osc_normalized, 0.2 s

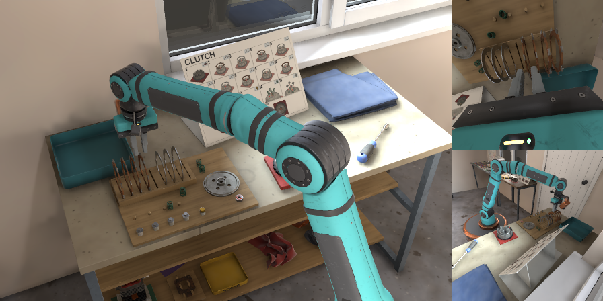R 845 109 159, 1 2 -100, 33 94 2, 16. Camera -161 671 1103, 57 -50 -65, -68 -74 -2

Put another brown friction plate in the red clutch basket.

[-0.003, -0.001, -0.052, 0.000, 0.000, 0.000, 0.71]
